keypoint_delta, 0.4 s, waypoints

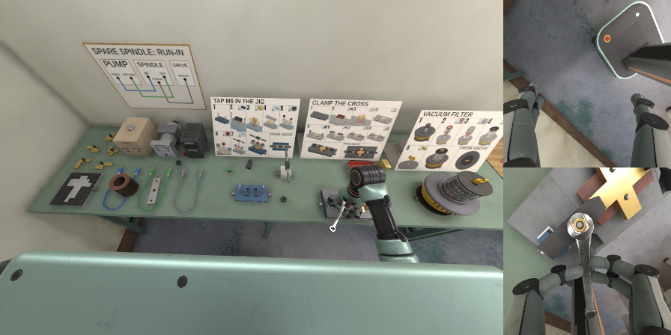R 371 681 223, 7 99 -14, 77 -14 -62, 8, tips 0 -14 130, 12 11 131, -12 11 131. L -328 777 -2, 0 100 0, 75 0 -67, 126, tips 0 75 145, 12 -74 147, -12 -74 147. Base. Camera 1609, 0 84 54, 100 0 0

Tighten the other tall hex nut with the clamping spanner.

R494500508503498496486501500t500510493i500490493m500490494 L500500500 B500500500
